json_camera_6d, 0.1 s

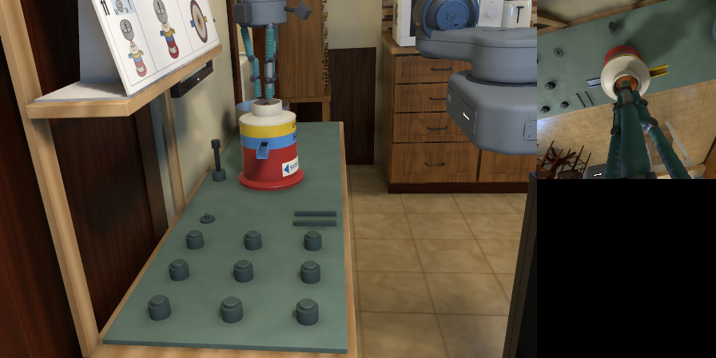R -6 -189 1050, 5 93 37, -39 -33 86, 20. Camera 434, -6 -92 -38
{"arm": {"position": [-0.006, -0.189, 1.050], "rotation": [-0.922, 0.185, -0.341, -0.385, -0.325, 0.864], "gripper": 0.020}}

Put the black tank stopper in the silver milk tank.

{"arm": {"position": [-0.009, -0.193, 1.052], "rotation": [-0.925, 0.171, -0.338, -0.377, -0.325, 0.867], "gripper": 0.040}}
